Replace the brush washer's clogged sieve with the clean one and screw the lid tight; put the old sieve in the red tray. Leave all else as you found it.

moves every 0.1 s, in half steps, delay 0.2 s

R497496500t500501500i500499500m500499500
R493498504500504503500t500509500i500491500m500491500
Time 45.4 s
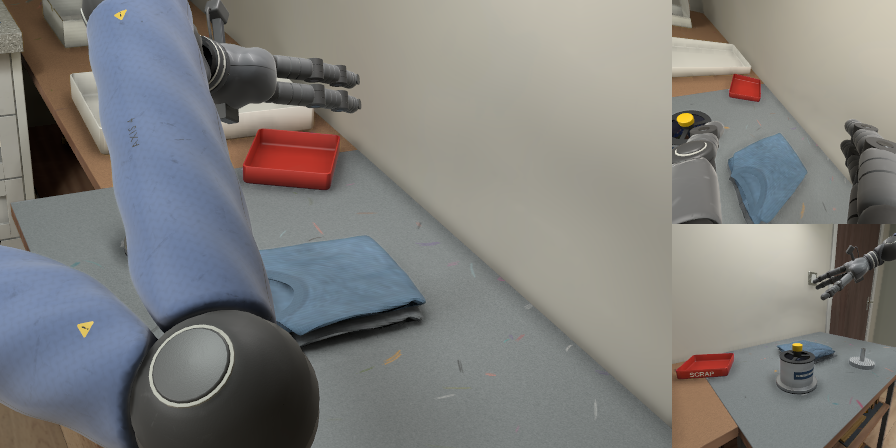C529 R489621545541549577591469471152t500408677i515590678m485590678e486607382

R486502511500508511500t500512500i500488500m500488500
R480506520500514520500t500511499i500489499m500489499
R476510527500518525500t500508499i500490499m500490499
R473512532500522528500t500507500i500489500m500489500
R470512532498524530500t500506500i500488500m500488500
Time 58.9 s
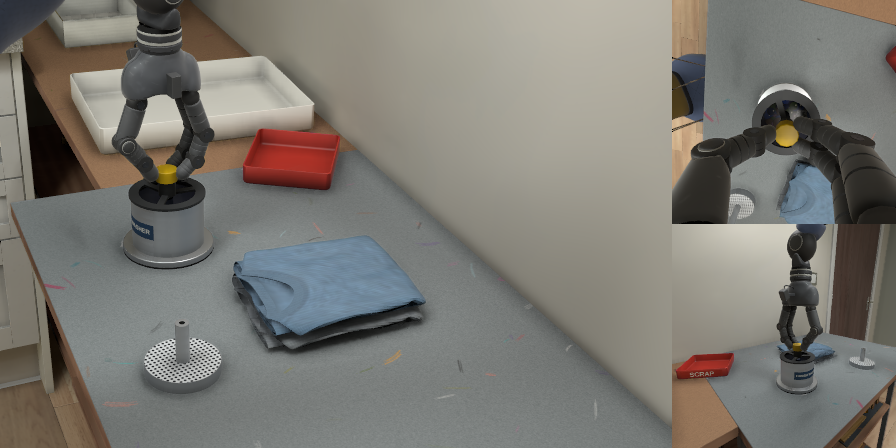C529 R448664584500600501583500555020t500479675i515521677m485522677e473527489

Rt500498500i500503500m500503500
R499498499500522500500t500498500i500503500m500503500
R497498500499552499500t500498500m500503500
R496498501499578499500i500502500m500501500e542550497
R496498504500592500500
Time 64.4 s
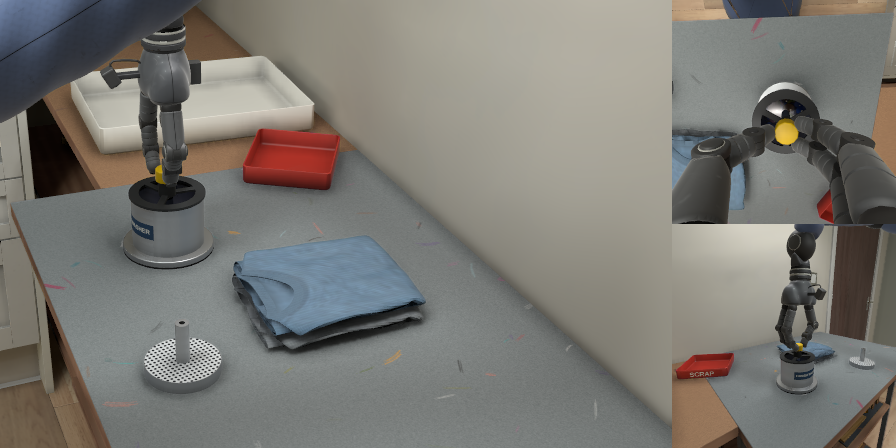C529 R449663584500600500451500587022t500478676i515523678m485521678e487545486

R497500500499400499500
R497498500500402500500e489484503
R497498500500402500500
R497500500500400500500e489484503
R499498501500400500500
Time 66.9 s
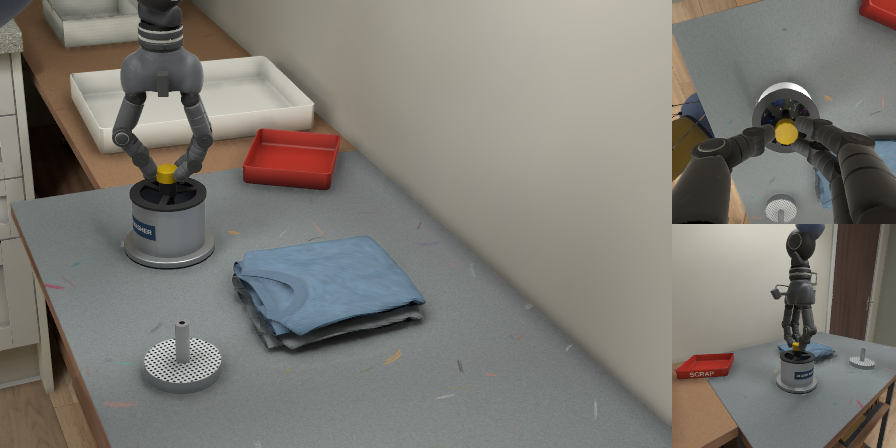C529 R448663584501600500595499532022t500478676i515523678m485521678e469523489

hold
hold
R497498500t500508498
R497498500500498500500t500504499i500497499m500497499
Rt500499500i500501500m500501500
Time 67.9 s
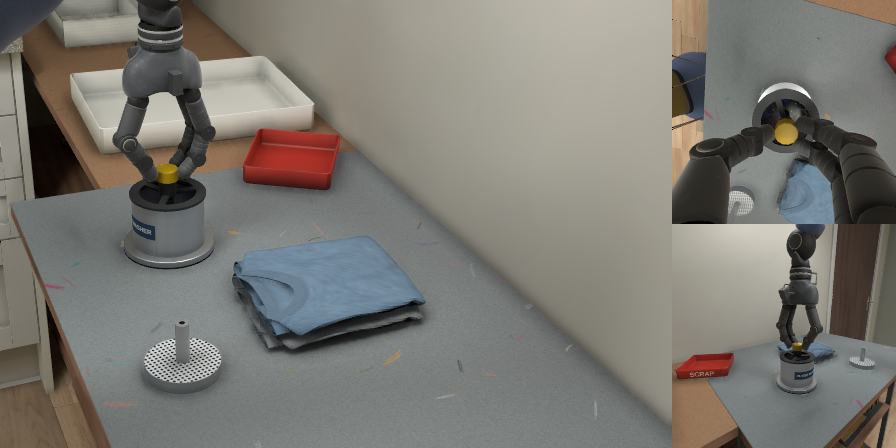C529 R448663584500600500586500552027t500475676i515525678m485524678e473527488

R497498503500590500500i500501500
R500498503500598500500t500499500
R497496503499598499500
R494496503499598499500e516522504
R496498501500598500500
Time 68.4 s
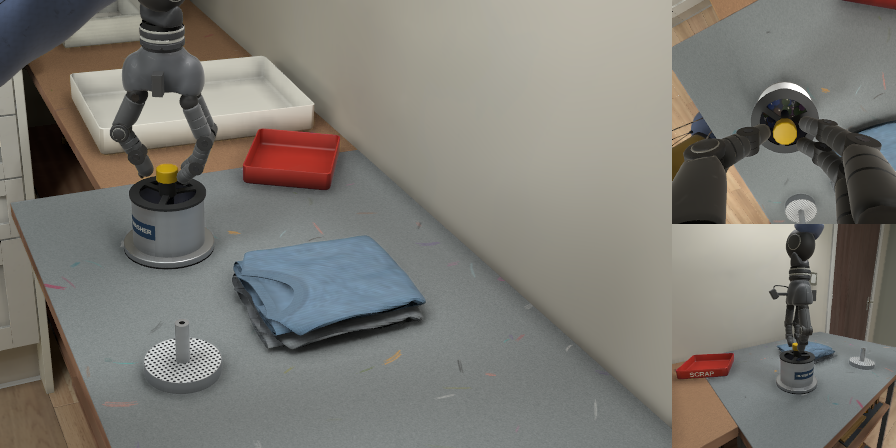C529 R448663585500600500598500478036t500470677i515529678m485528678e480536488

R499498501501598499500e516520499
R500498500501598499500
R499498501499598499500e513520501
R499498501500598500500
R499498501500598500500e511520500
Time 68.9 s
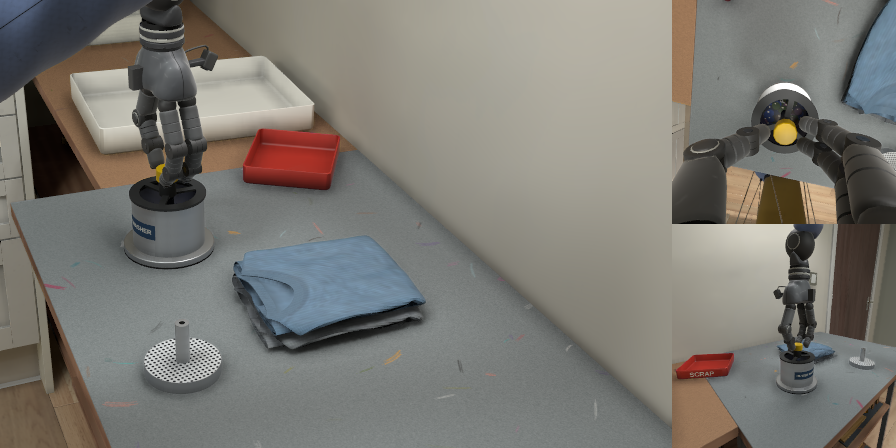C529 R448663585500600500543500410036t500470677i515529678m485528678e484541488

R499498499500598500500e506508500
R499498499499594499500e501500501
R499496499499592499500
R500496500500594500500e511516497
R501498499500596500500
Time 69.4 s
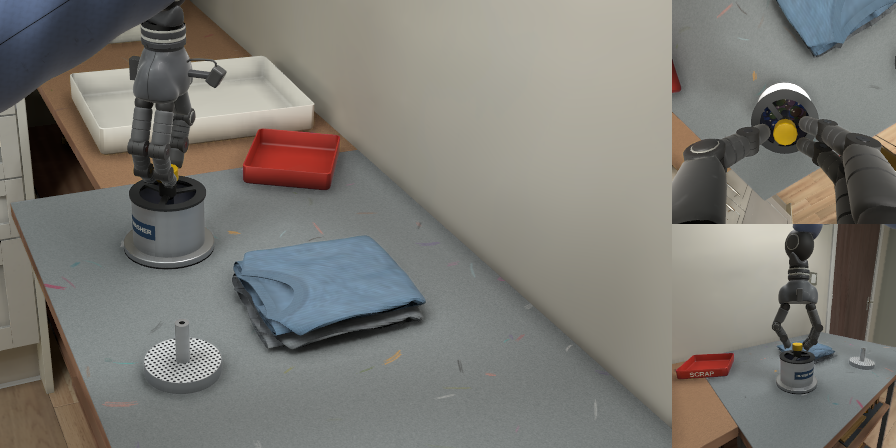C529 R449663585500600500458500409036t500470677i515529678m485528678e485543488

R500498497500598500500
R497498497500598500500e511520497
R496498499499598499500
R496496499499598499500
R499498499501598499500e511518497
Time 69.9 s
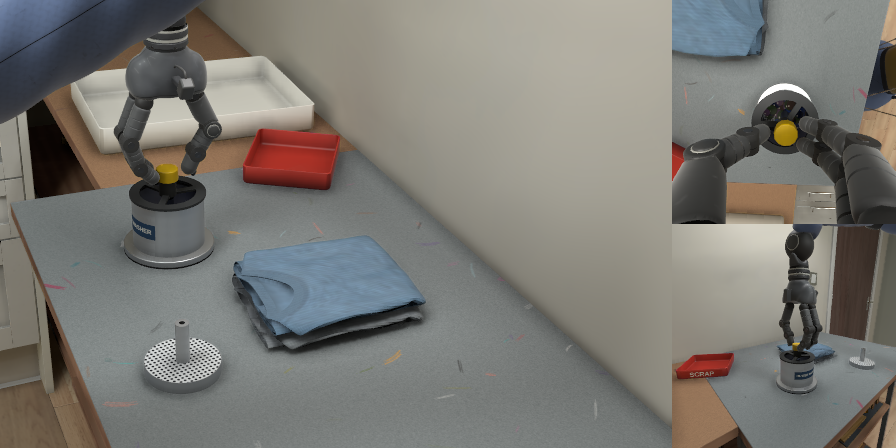C529 R449663585500600500405500467036t500470677i515529678m485528678e488547487

R499500499501598499500
R497498497500598500500
R494498497500598500500e510518499
R494498497500600500500
R493496499500598500500e507516501
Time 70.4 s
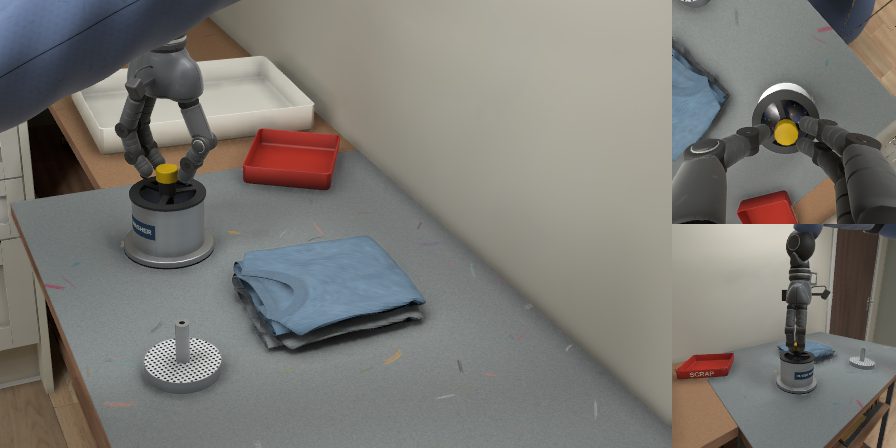C529 R449663584500600500421500561036t500470677i515529678m485528678e490552487

R496498499500598500500
R496498499500598500500e507516501
R494498500500598500500
R493496501500598500500e504510501
R496498501500596500500e487476499
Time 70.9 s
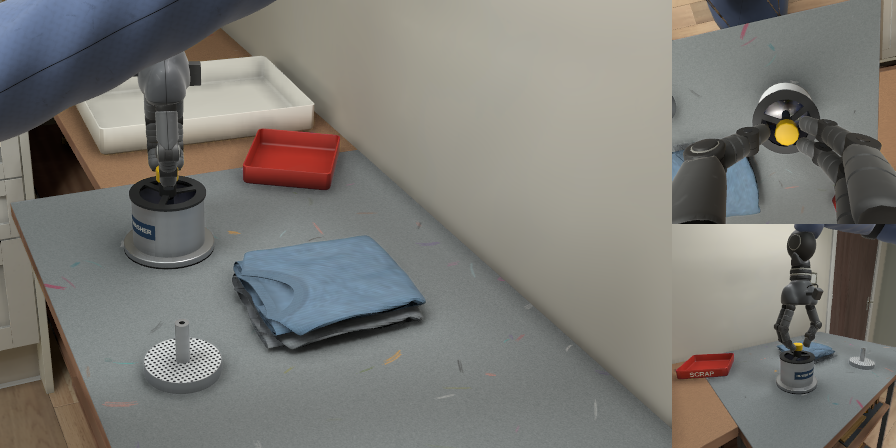C529 R449663584500600500500500600036t500470677i515529678m485528678e492555487

R497498500500588500500e480464497
R494494500500558500500
hold
R500498500
hold
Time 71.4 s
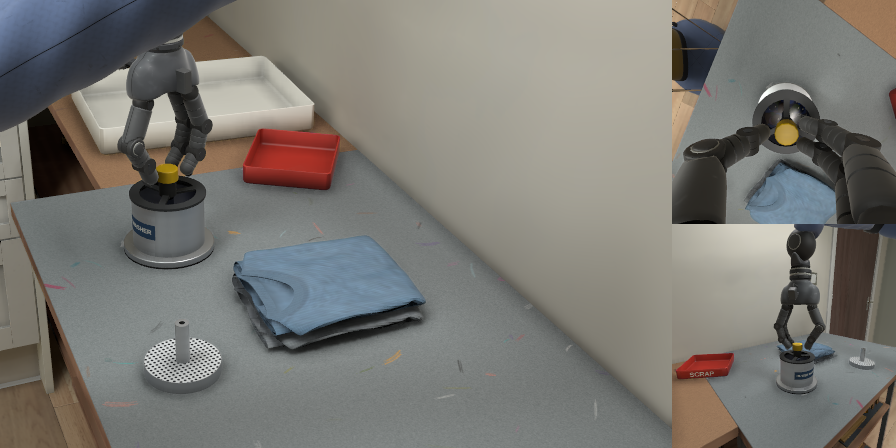C529 R448663584500600500564500576036t500470677i515529678m485528678e490550487

Rt500503500i500497500m500497500
Rt500505500i500495500m500495500
R497496500500496500500t500505500i500495500m500495500
R499496501500494500500t500505500i500495500m500495500
R499496501499494499500t500505500i500495500m500495500
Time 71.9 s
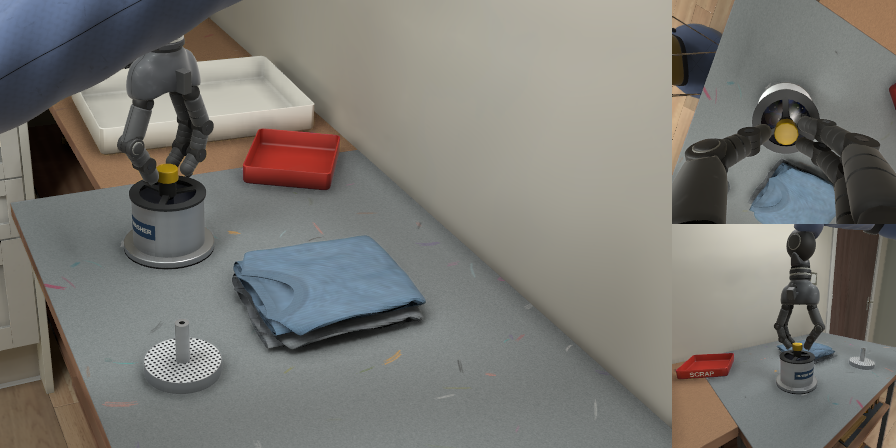C529 R448663584500600500564500577029t500474677i515526678m485525678e490551487

R497498500500486497500t500500501i500495500m500495500
R497500500501474499500t500502499i500498499m500499499
R499500499500466500500t500506497i500496498m500497498e500498497
R499500499500460500500t500510496i500494497m500494497
R499498499500440500500t500510497i500492498m500493498e497492497
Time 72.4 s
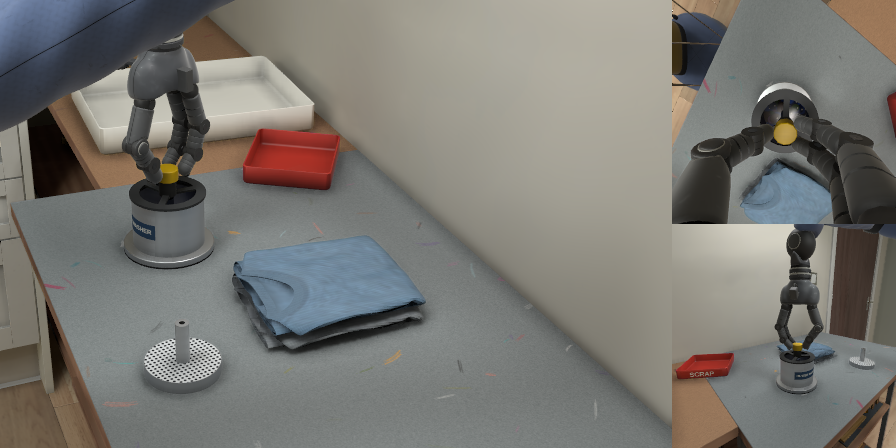C529 R448663584501600500555499584024t500475677i515522679m485522679e489550487

R499498499500416500500
R500498500500404500500e494490497
R500500500500402500500
R500498500500402500500e492488500
R500498500500402500500
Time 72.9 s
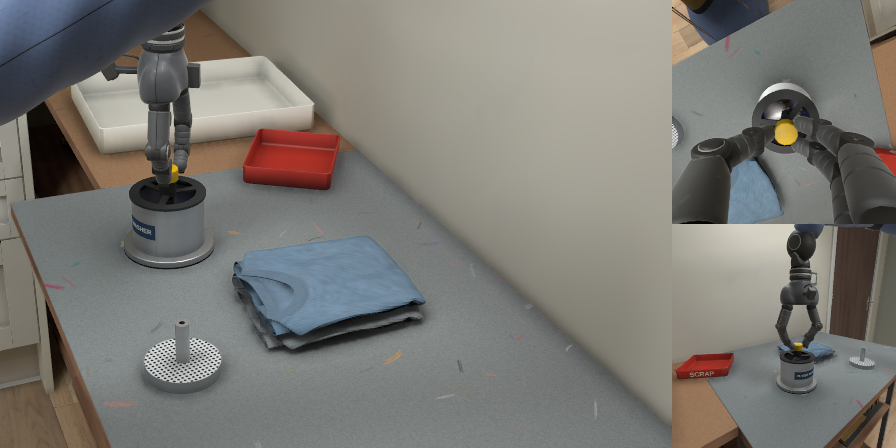C529 R449663584500600500487500599022t500477676i515522678m485521678e488547487

R499500501500400500500e490486501
R499500501499400499500
R499498501499402499500e490484504
R499498501500402500500
R499500501500402500500e490486501
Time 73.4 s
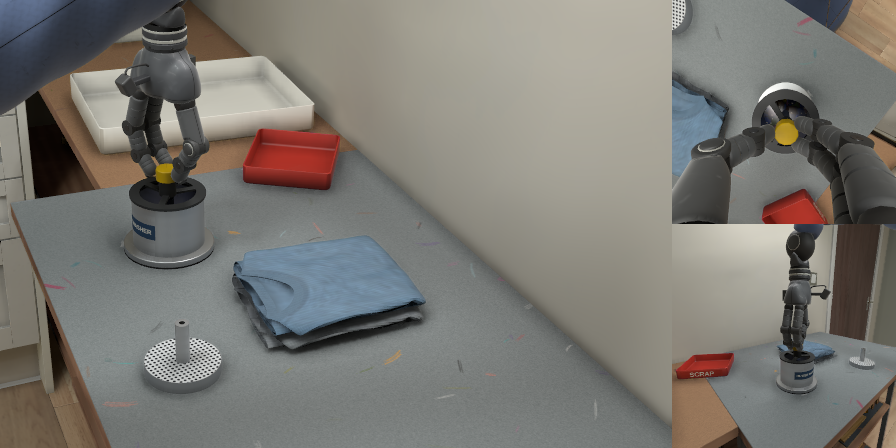C529 R449663584500600500414500550022t500478676i515522678m485522678e485542487

R497500500500402500500
R497498500500402500500e487484504
R497500500500400500500
R496498501500400500500e487484504
R496498501500402500500
